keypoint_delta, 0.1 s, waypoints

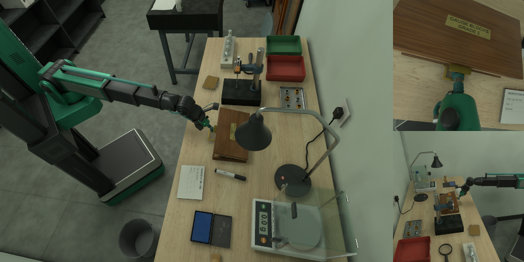R -6 810 553, 55 83 -10, 26 -29 -92, 40. Camera 867, -9 82 56, 99 10 0

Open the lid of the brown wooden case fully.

R529441490495503496509493505
